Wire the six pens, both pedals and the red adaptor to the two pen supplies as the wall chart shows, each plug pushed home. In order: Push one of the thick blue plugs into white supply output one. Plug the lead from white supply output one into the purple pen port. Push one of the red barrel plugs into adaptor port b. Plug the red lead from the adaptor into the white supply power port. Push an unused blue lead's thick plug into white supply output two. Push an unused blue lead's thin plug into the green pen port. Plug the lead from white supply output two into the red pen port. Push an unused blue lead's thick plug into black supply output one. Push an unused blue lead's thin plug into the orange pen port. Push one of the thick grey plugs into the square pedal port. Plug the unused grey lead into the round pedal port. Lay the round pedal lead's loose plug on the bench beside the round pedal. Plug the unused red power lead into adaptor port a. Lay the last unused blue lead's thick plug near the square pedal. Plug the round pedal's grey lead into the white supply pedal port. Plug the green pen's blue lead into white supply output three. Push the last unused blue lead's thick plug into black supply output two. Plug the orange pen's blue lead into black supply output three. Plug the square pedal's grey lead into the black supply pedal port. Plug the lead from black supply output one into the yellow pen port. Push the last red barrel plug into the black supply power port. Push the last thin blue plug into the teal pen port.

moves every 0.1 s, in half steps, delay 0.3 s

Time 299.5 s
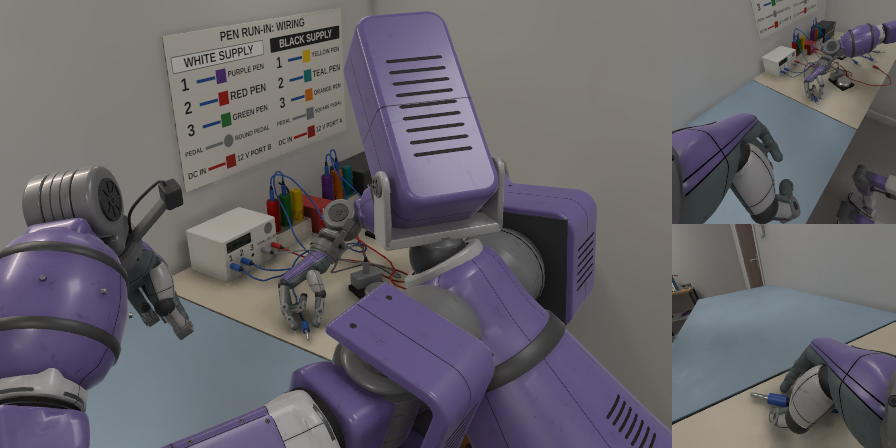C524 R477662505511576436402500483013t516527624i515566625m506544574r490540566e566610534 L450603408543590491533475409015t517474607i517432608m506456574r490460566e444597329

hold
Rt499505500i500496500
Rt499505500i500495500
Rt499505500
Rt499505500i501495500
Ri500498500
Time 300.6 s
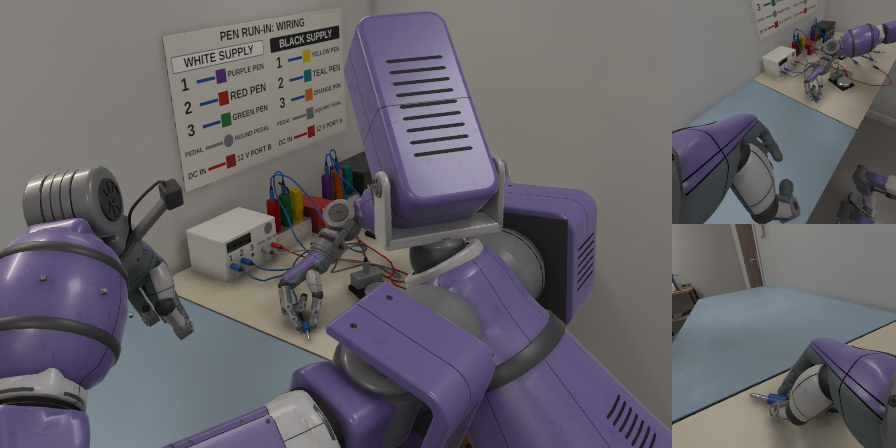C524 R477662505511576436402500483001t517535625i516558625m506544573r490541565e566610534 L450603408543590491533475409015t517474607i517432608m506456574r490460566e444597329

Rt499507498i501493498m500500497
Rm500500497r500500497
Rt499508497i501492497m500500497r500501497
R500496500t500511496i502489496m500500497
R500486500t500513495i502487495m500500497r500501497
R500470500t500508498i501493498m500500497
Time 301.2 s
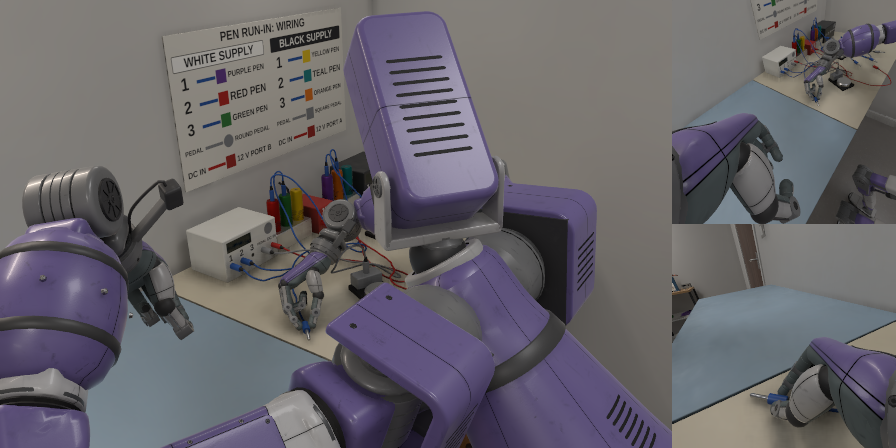C524 R477663505511576436402500482001t516535624i516558625m506544568r490541559e566610534 L450603408543590491533475409015t517474607i517432608m506456574r490460566e444597329

R500456500m500500497r500501498
R499442510504504498500m500501498
R501428526507512495500t501508498e518460498
R499434546513522492500
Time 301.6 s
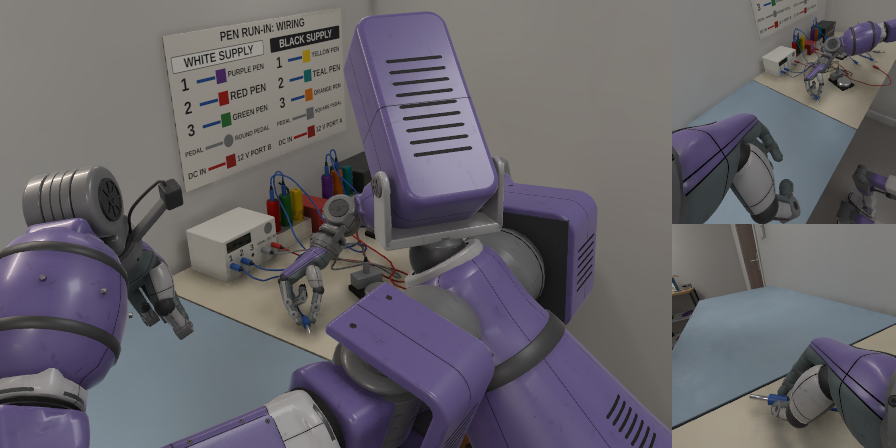C524 R477657505511576436402500483002t516535624i516558625m506544564r490542556e567608534 L450603408543590491533475409015t517474607i517432608m506456574r490460566e444597329

R495460559519532492500
R493486563523538491500
R493496557525538493500i501492497
R493502547525538493500t502510497i502490497
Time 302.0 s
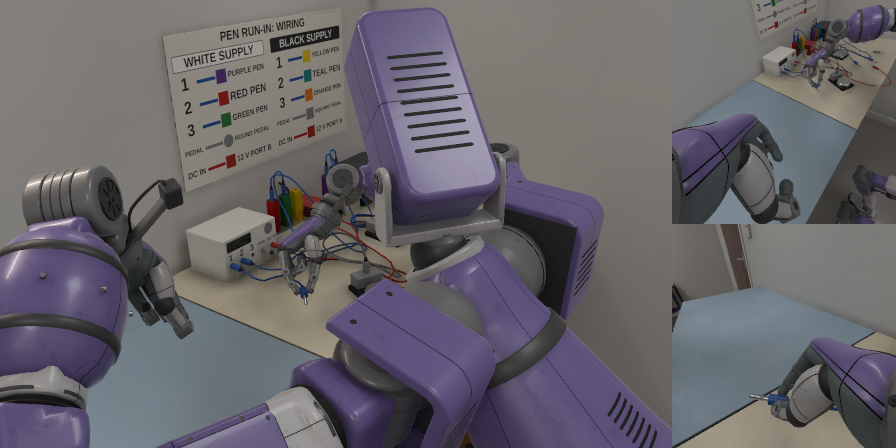C524 R476645513506582443400505498002t516535624i516558625m507545563r490543556e571600534 L450603408543590491533475409015t517474607i517432608m506456574r490460566e445596328

R492504539526540495500t502512496i502488496
R494504535526540499500t501511497i501490497r500501500e515478494
R496504533527540503500t501512496i502489496
R496504531525540505500t501514495i502487495
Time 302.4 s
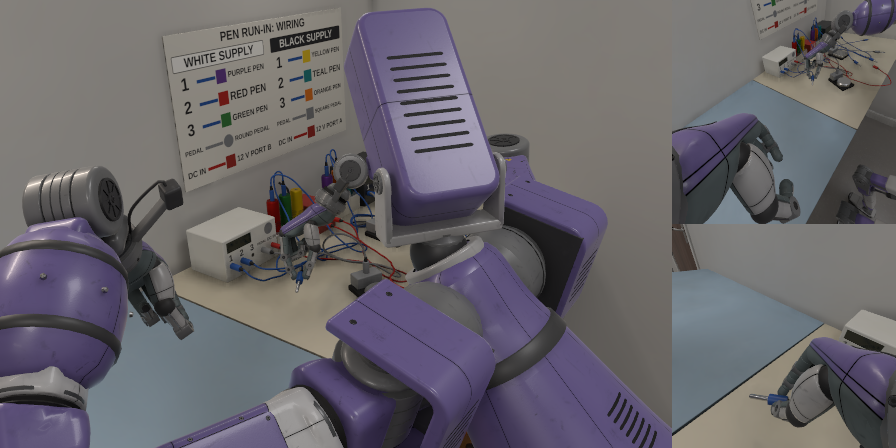C524 R474646525496591458404508527002t516535624i516558625m507545563r490543556e574597533 L450603408543590491533475409015t517474607i517432608m506456574r490460566e445596328

R495506529523540505500t502516495i503485494
R495506529521542510500t501514495i502487495
R495506527521542512500t501512496i502489496
R497506525518542514500t502514495i502487495
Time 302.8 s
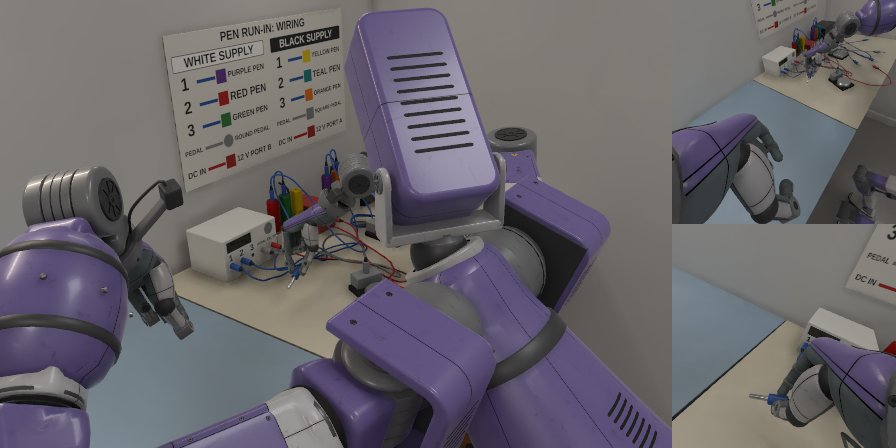C524 R473647532484596477415499553001t516535624i516558625m507545563r490543556e577594532 L450603408543590491533475409015t517474607i517432608m506456574r490460566e445596328

R495506523516542516500t502512496i502488496
R495508525512542519500t502514495i502487495e486508502
R495508523509542521500t501515495i502485494
R495506523507544521500t501510497i501490496
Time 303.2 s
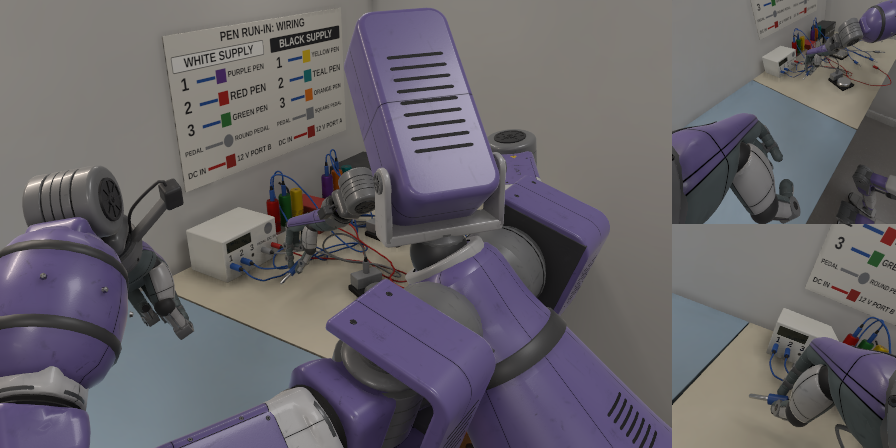C524 R472648538470595497436483575001t517535624i517558625m507545563r490544556e576596533 L450603408543590491533475409015t517474607i517432608m506456574r490460566e445596328

R494506521505542522500t501511496i502488496
R494508521501542522500t501510497i502490497
R494508519499542522500t501508497i501492497
R494508519497542523500t500507498i500493498e456510503
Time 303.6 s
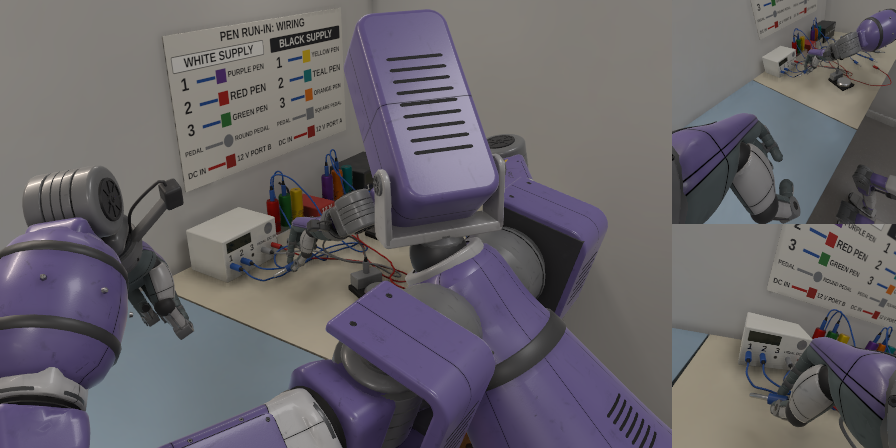C524 R470649543458590512465471589001t517535624i516558625m507545563r490544556e572599533 L450603408543590491533475409015t517474607i517432608m506456574r490460566e444596329

R492508519495542523500t501508497i501492497e456504503
R492508519492542521500t501508498i501493498
R492508519488542520500
R490508519486542520500i501492497
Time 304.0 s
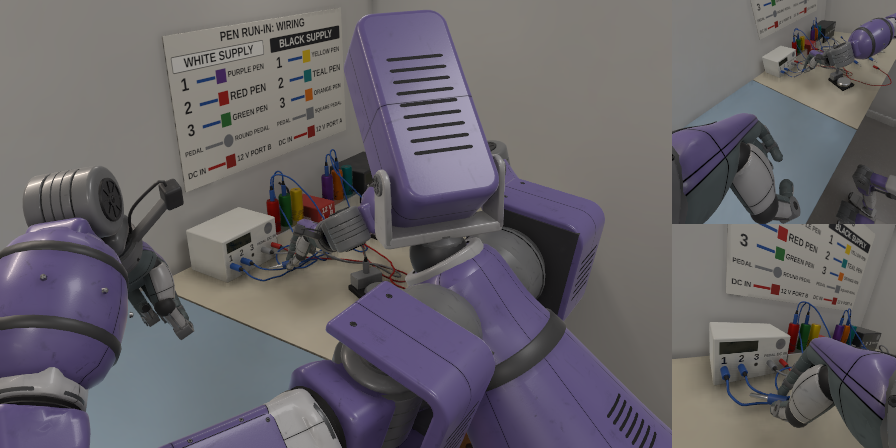C524 R468651548449583524497471596002t517535624i516558625m507545563r490544556e563601534 L450603408543590491533475409015t517474607i517432608m506456574r490460566e444596329

R490508517486540518500t501510497i502490497
R488510518486540518500t500512496i502488496
R486510518484540516500t500514495i502487495e451508494
R482510516484540514500t501516494i502485494e449506492
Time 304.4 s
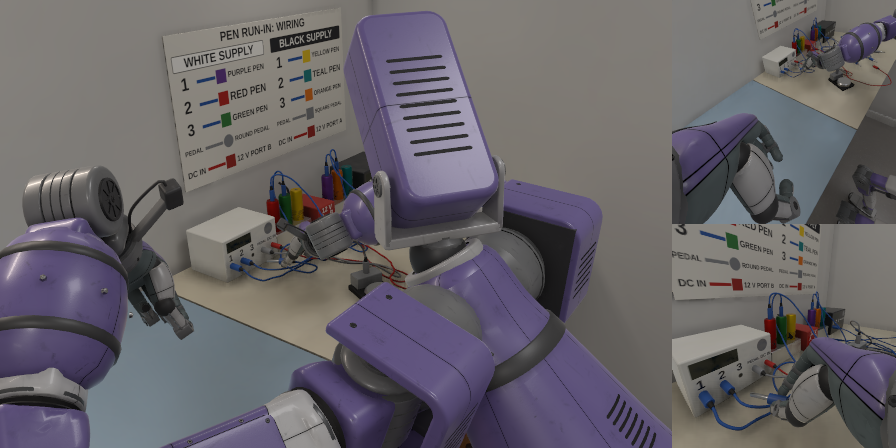C524 R466652552446578532529482594002t517535624i516558625m507545563r490544556e555604534 L450603408542590491533475409015t517474607i517432608m506456574r490460566e444596329

R476508517484540514500t501517494i503483493e448508490
R474510519487530510500e454510489
R471510524e463506490
R476506519
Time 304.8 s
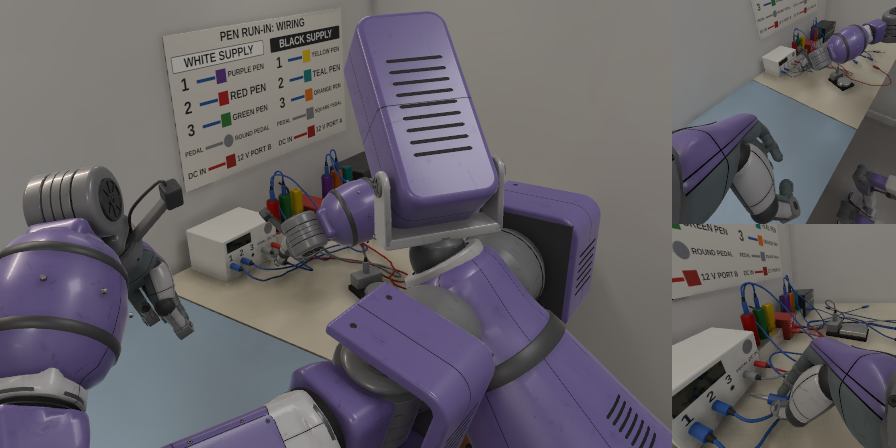C524 R463654555448576538556497583001t517535624i516557625m507545563r490544556e545606532 L450603408542590491533475409015t517474607i517432608m506456574r490460566e444596329

R489502509500500500500t501511496i502489496
Rt501510497i502491497
Rt500507498i501493498
R500500500
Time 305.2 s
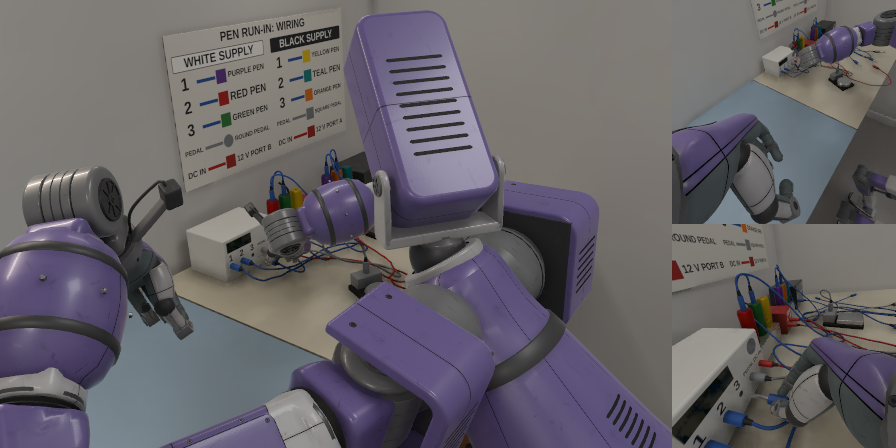C524 R458656559449576539562501579001t517535624i516557625m507545563r490544556e539607531 L450603408543590491533475409015t517474607i517432608m506456574r490460566e444596329

hold
R498500500
R496500502
R494500503
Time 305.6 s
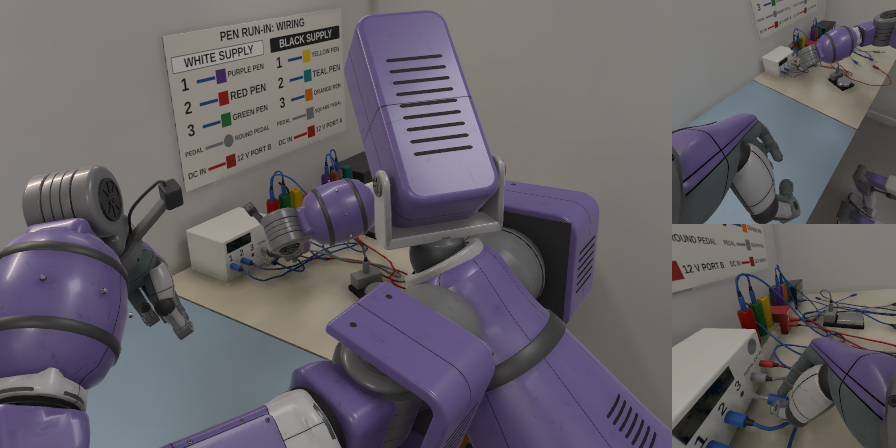C524 R458655559449576540562501579002t517535624i516558625m507545563r490544556e539607531 L450603408543590491533475409015t517474607i517432608m506456574r490460566e444596329

R492498503
R492498503
R493500505
R493500507
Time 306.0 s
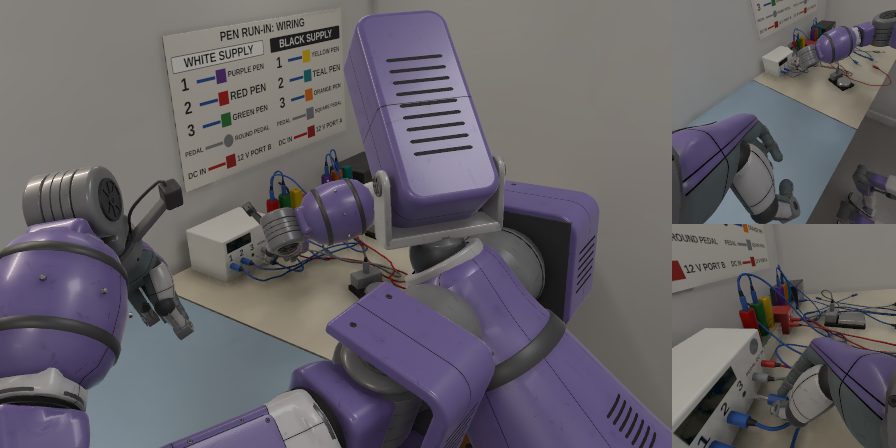C524 R457655560449576540562501579002t517535624i516558625m507545563r490544556e538607531 L450603408543590491533475409015t517474607i517432608m506456574r490460566e444596329

R491500507
R491500507
R493500507
R493500507
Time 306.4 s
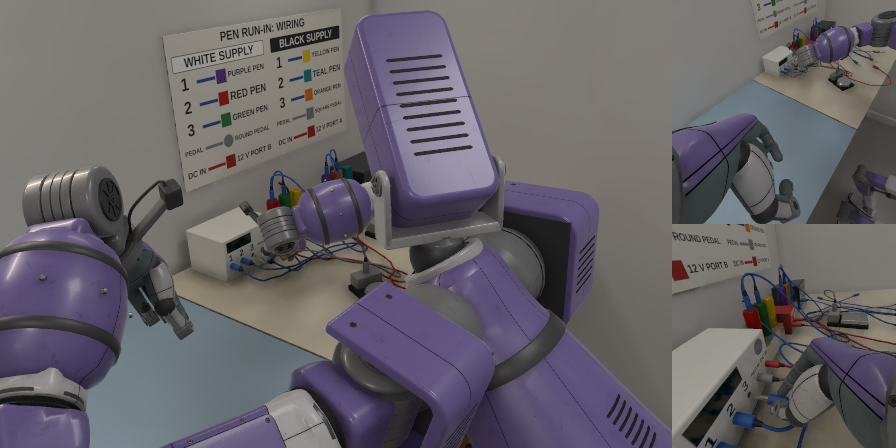C524 R455655561449576539562501579002t517535624i516558625m507545563r490544556e537607530 L450603408543590491533475409015t517474607i517432608m506456574r490460566e444596329

R493500507
R491500507
R491500505
R491500505
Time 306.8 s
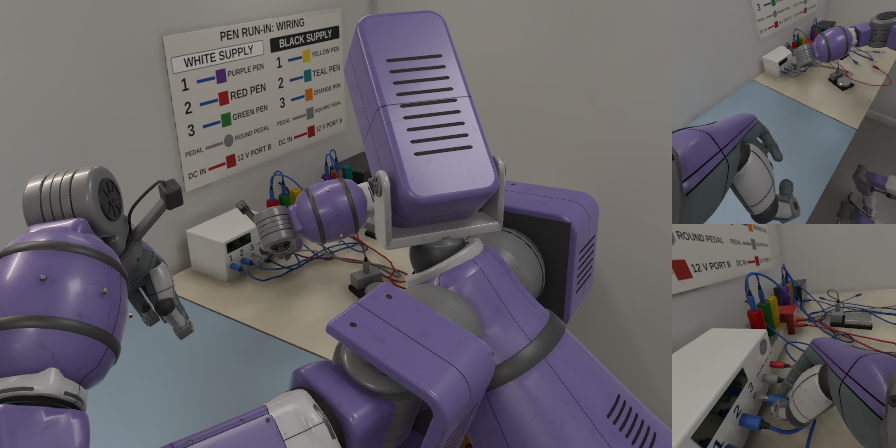C524 R454655562449576540562501579002t517535624i516558625m507545563r490544556e536608530 L450603408543590491533475409015t517474607i517432608m506456574r490460566e444596329

R493500505t502509497i502491496
Rt503511497i502489496
Rt504513496i502487495
Rt503515495i502486495
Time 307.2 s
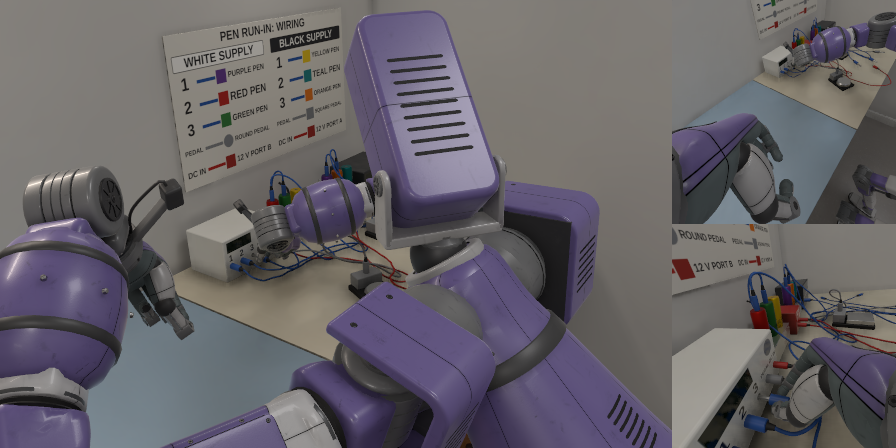C524 R453655563449576540562501579001t515535624i516558625m507545563r490544556e534608529 L451603408543590491533475409015t517474607i517432608m506456574r490460566e444596329

Rt503511496i502489496
Rt501503499i501497499
Rt500499500i500501500
Rt500498500i500502500
Rt500498500i500502500
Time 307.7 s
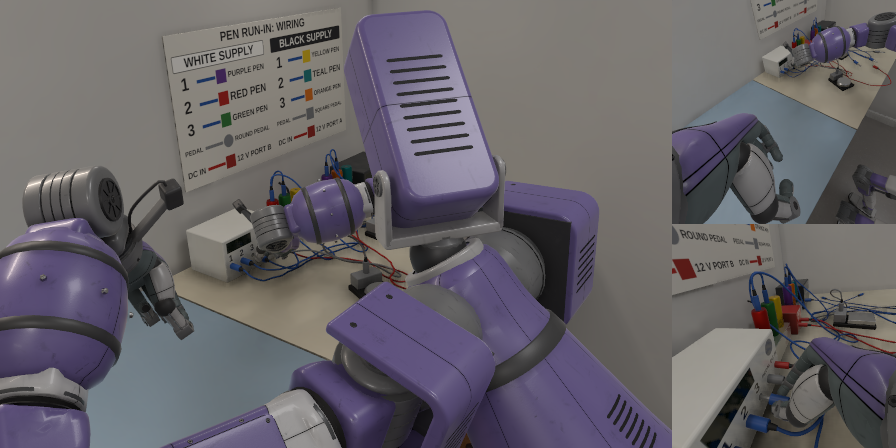C524 R452655563449576540562501579003t515534624i516558625m507545563r490544556e534608529 L450603408543590491533475409015t517474607i517432608m506456574r490460566e444596329

R500500500t500498500i500502500
hold
Rm500500502r500499502
Rt500499500i499501500m500498504r500498506
Ri499502500m500499508r500497507
R502500500t500499500m500499504r500498506
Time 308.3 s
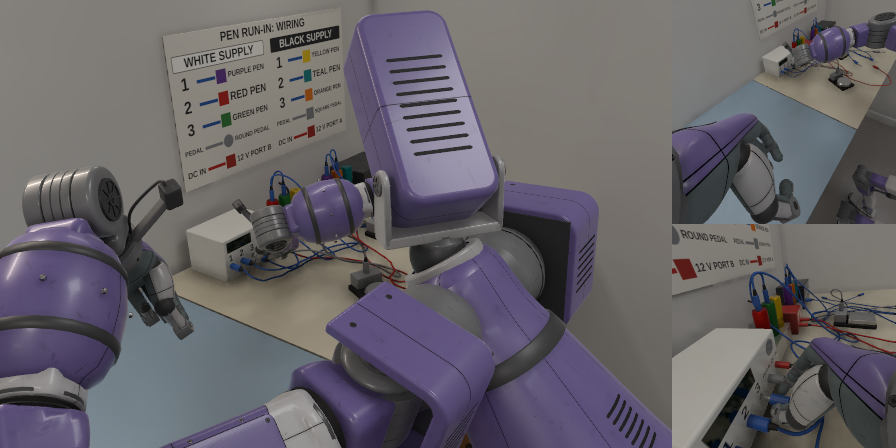C524 R452655563449576540562501579006t515532624i516561625m507545563r490543556e534608529 L450603408543590491533475409015t517474607i517432608m506456574r490460566e444596329

R507500495m500500502r500499504
R511500491m500500502r500500503
R515500488
R517500488
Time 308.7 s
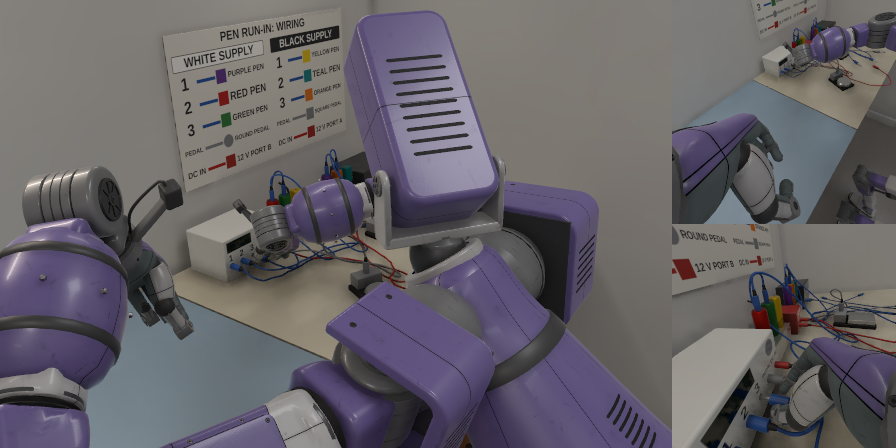C524 R453655563449576540562501579007t515531624i515563625m507544569r490540564e535608529 L450603408543590491533475409015t517474607i517432608m506456574r490460566e444596329

R511500493m500500502
Rm500500502
R500500498m499500502
Rm499500502
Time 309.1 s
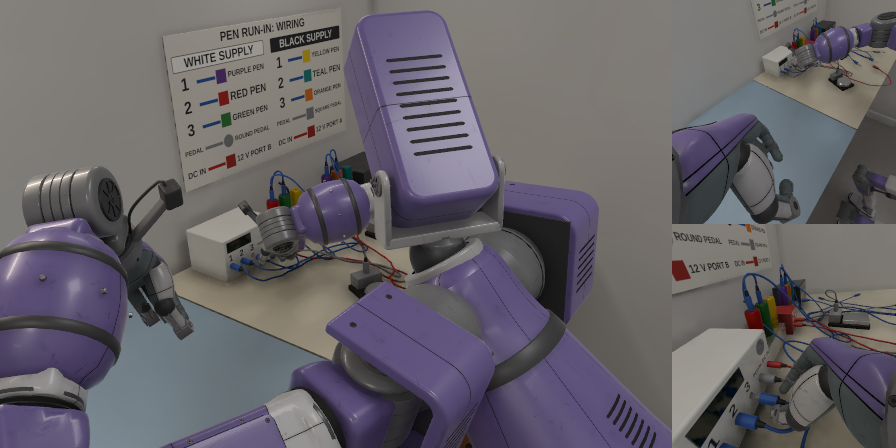C524 R456655561449576540562501579007t515531624i515563625m507544571r490540566e537608530 L450603408543590491533475409015t517474607i517432608m506456574r490460566e444596329

hold
Rt500502500i500497500m500500501
R500502500t500503500i500496500
R500504500t500503500
R500506500t500503500i501496500
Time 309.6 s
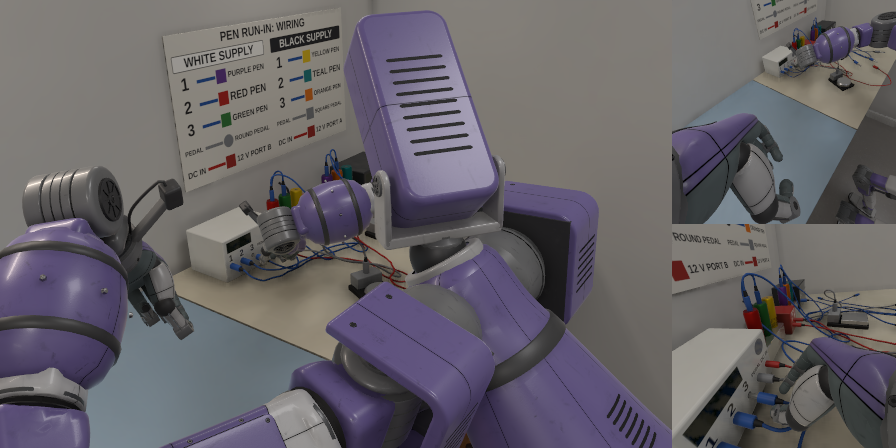C524 R456655560449576540562501579007t515531624i515563625m506543574r490540566e537608530 L450603408543590491533475409015t517474607i517432608m506456574r490460566e444596329

Rt500503500i501496500e498494500
R500502500t500503500i501496500
Rt500503500i500496500
Rt500503500i500498500
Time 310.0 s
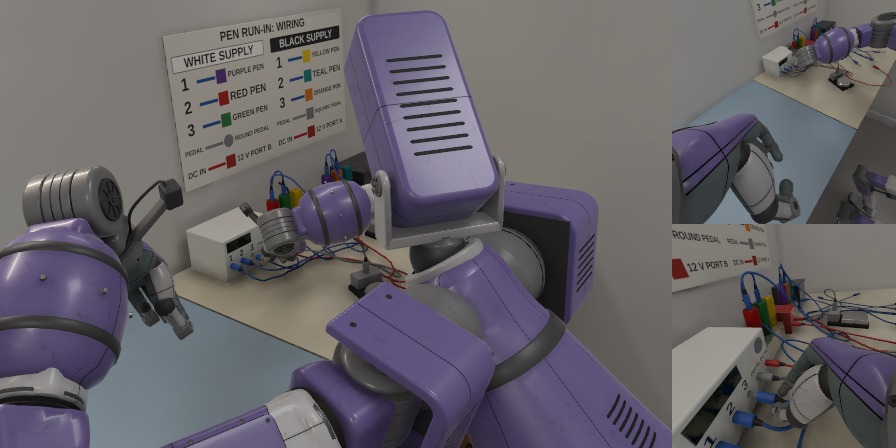C524 R456656561449576540562501579001t515535624i516558625m506543574r490540566e537608530 L450603408543590491533475409015t517474607i517432608m506456574r490460566e444596329

R500498502t500502499i500496498
R496498502t500507498i501493497m500500497r500500497
R495498505t500505498i501494498
R491500505t501506498m500500497r500500497
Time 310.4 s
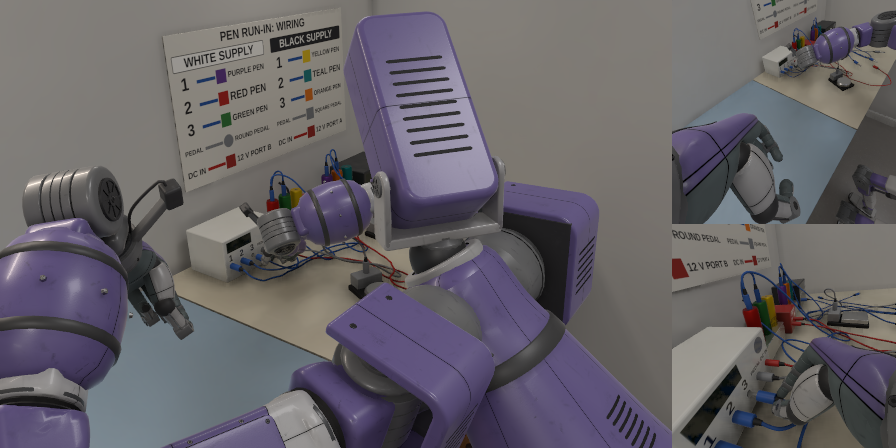C524 R456656561449576540562501579000t515536624i516556626m506543574r490540566e537607530 L450603408543590491533475409015t517474607i517432608m506456574r490460566e444597329

R489500507t501507498i501493498m500500497r500500497
R489500507t501508498i501491497m500500497
R489500509m500500497r500500497
R487500510t501506499i501493498m500500497
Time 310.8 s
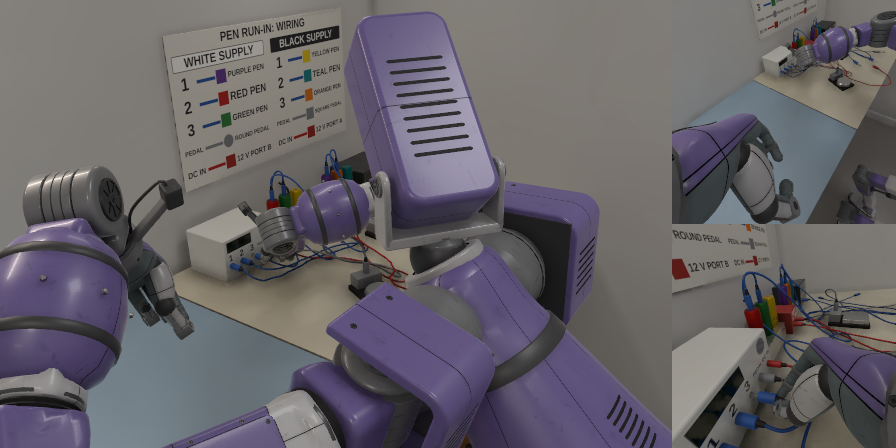C524 R455656561449576540562501579000t515537624i516555625m506544571r490540562e536608530 L450603408543590491533475409015t517474607i517432608m506456574r490460566e444597329

R485500510t502506498r500501499
R483500510
R483502510t502507498m500500501
R485502510r500500501
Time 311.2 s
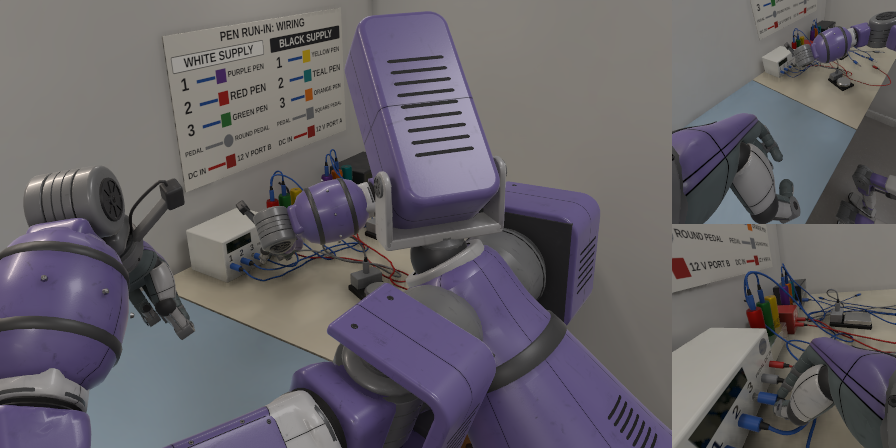C524 R454656563449576540562501578000t513537624i516555625m506544567r490541559e535608530 L451603407542590491533476409015t517474607i517432608m506456574r490460566e444597329

R485500510
R485500512
R481502512
R498502502500500500500
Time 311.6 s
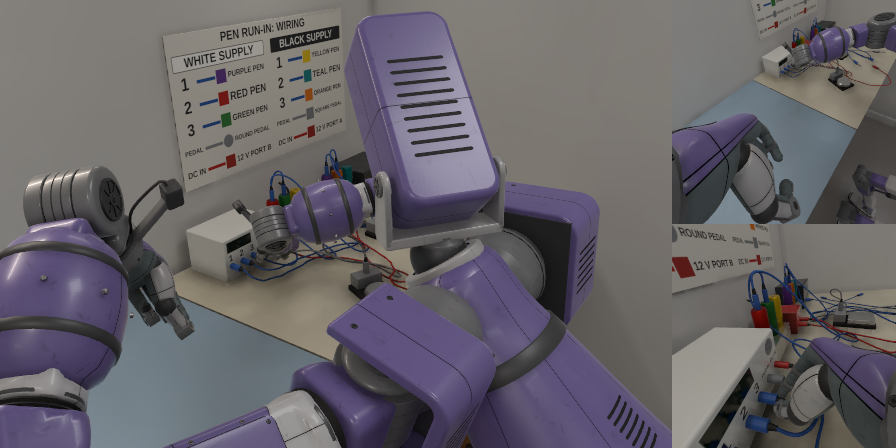C524 R452656564449577540562501578000t513537624i516555625m506544568r490541560e534608529 L451603407542590491533476409015t517474607i517432608m506456574r490460566e444597329

R498502500
hold
hold
hold
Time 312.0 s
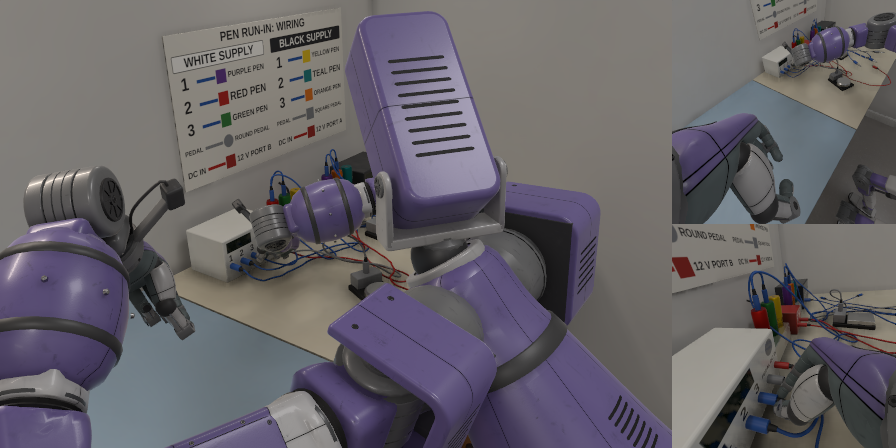C524 R452656564450577539562501578000t514537624i516555625m506544568r490541560e534608529 L450603408543590491533475409015t517474607i517432608m506456574r490460566e444597329

hold
R496502502500498502500
R498502504t502505499i501495498m500500501r500500501
Rt502499499i500501499m500500502r500499503
R500500502t501495500i499507500m500500502r500499505
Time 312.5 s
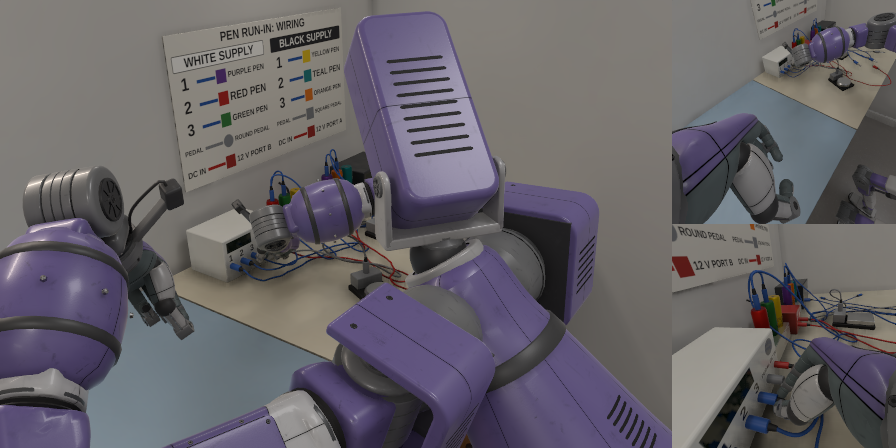C524 R452656563449577539562501578000t514537624i516555626m506544568r490541560e534608529 L451603408543590491533475409015t517474607i517432608m506456574r490460566e444597329

R505494495t501494500i499508500m500500502r500499505
R514486486t501494501i499508501m500500502
R524474479502498500500t500497500i499504500m500500502
R531460474502492500500m500500502
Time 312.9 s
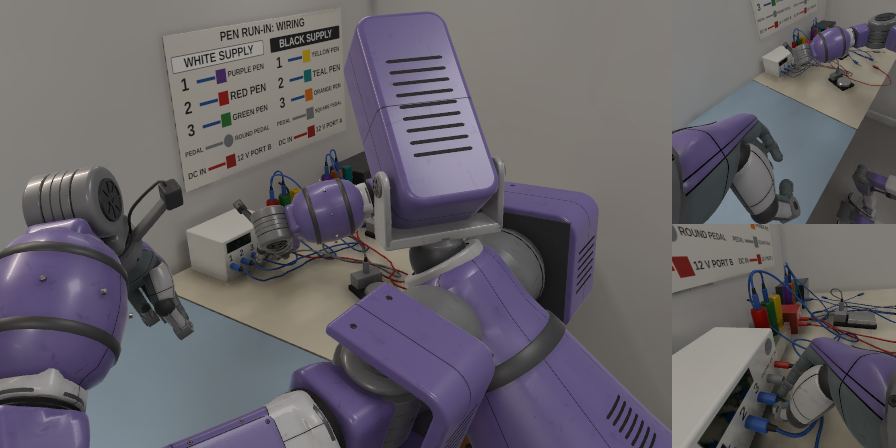C524 R453655563449577539562501579004t515533624i516560625m506544570r490540565e535608530 L450603408543590491533475409015t517474607i517432608m506456574r490460566e444597329

R538442467502480496500m500500502e556468516
R544426461501466494500e574454515
R541420457503456492500m500500501
R537422451505452489500
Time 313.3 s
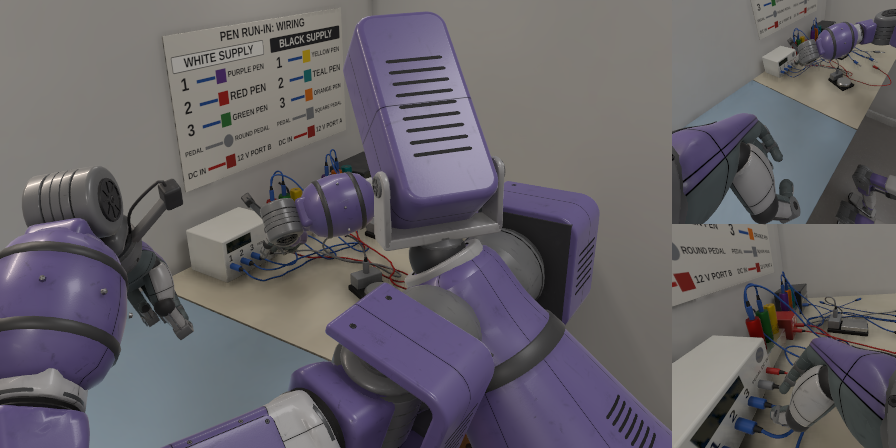C524 R459647558447576537556500583009t515530624i515564625m506544573r490540566e543604532 L450603408543590491533475409015t517474607i517432608m506456574r490460566e444597329

R530434444505450489500
R527440434507448491500
R525448425507450493500
R522456417507454493500
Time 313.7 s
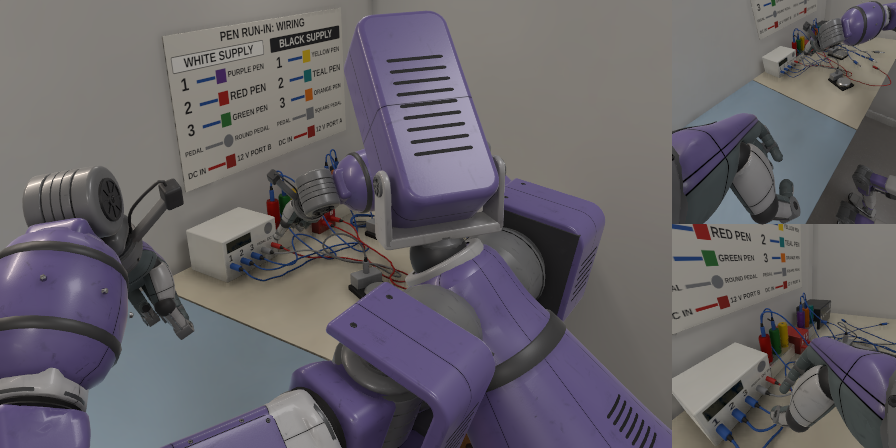C524 R467632547443579521527494596009t515530624i515564625m506544574r490540566e559597534 L450603408543590491533475409015t517474607i517432608m506456574r490460566e444596329

R517464421505462495500e534480494
R513476438504474498500
R506486465502486498500
R503496488500494498500
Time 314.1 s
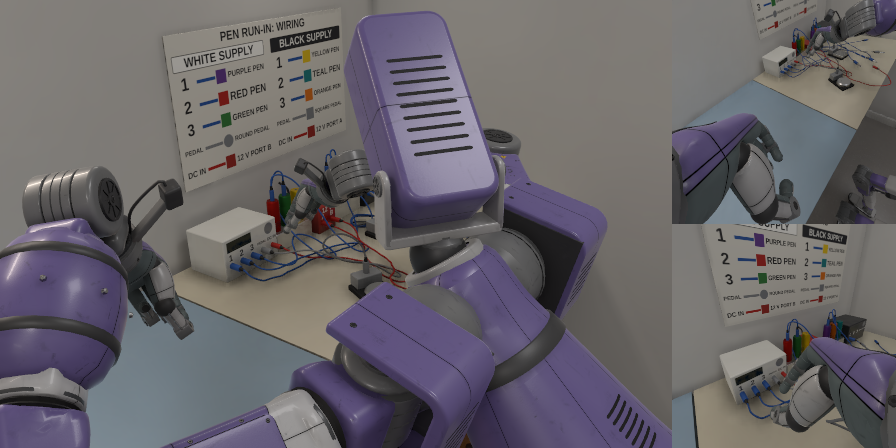C524 R471622531442581507494488599009t515530624i515564625m506544574r490540566e569594533 L450603408543590491533475409015t517474607i517432608m506456574r490460566e444597329

hold
R500500500
hold
hold
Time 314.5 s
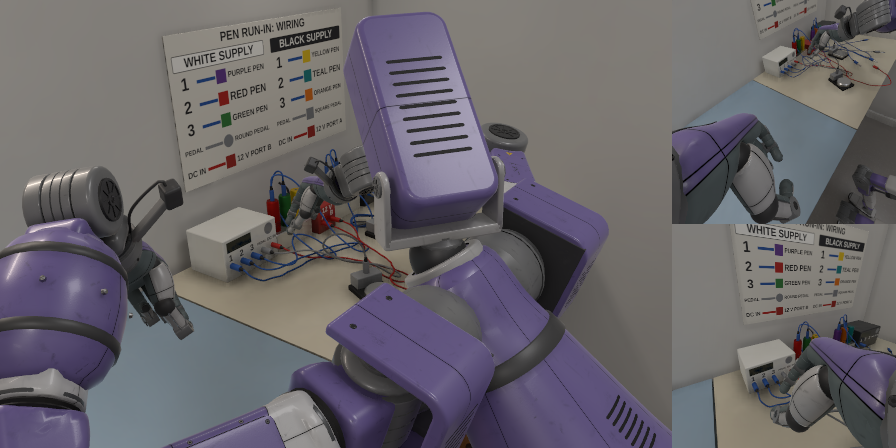C524 R472621526442581504488487598009t515530624i515564625m506544574r490540566e571593533 L450603408543590491533475409015t517474607i517432608m506456574r490460566e444597329

hold
R498498498
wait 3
Rt500499501i500502501
Rt500490502i499512502
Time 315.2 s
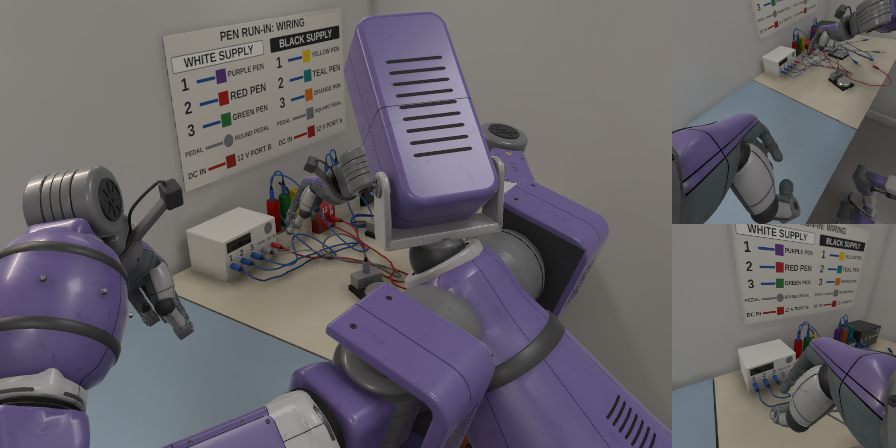C524 R472620526442581503488487598009t515530624i515564625m506544574r490540566e570593533 L450603408543590491533475409015t517474607i517432608m506456574r490460566e444597329

Rt500476502i499527502
Rt501465499i500532499
Rt501468497i501528496
Ri501516496
hold
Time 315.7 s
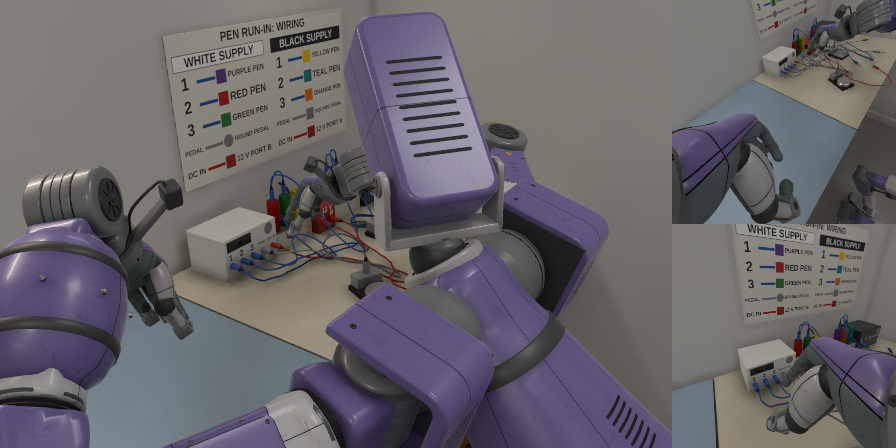C524 R472620526442581503488487598044t515508626i514590628m506544574r490540566e570593533 L450603408543590491533475409015t517474607i517432608m506456574r490460566e444597329

hold
hold
hold
B500499500
B500496500
